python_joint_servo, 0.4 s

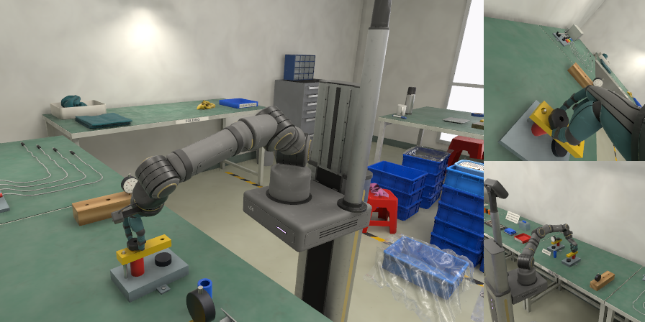R joints -41 59 -41 55 -3 79 99, 583 91 907, 0 0 -100, 11 -99 0, 18, tips 7 18 104, 15 59 105, 6 38 52. Torso joints 511. Base. Camera 744 762 1324, -52 -79 -32, -84 54 3
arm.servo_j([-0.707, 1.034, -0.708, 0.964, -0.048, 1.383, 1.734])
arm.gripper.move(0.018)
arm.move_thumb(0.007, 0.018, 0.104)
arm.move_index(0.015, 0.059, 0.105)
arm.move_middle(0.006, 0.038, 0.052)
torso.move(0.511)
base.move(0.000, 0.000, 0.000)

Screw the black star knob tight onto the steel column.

arm.servo_j([-0.705, 1.035, -0.707, 0.956, -0.045, 1.394, 1.736])
arm.gripper.move(0.005)
arm.move_thumb(0.007, 0.017, 0.104)
